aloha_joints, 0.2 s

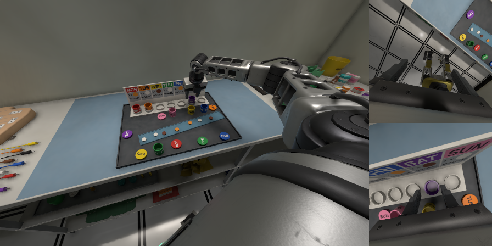R joints 73 61 -78 79 -111 70 -138, 551 -432 74, 32 -12 -94, -37 -93 0, 50. L joints 145 43 -104 113 -44 98 -112, 305 154 373, 0 0 -100, 0 -100 0, 110. Torso joints 406. Base. Head -37 46. Camera 105 -48 460, 56 -42 -72, -60 -80 0
[2.529, 0.751, -1.808, 1.964, -0.772, 1.718, -1.952, 1.00, 1.266, 1.066, -1.355, 1.380, -1.933, 1.224, -2.414, 0.46, 0.406, 0.000, 0.000, 0.000, -0.640, 0.800]

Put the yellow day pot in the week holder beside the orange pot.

[2.529, 0.751, -1.808, 1.964, -0.772, 1.718, -1.951, 1.00, 1.267, 1.127, -1.352, 1.541, -1.951, 1.267, -2.316, 0.49, 0.406, 0.000, 0.000, 0.000, -0.638, 0.799]
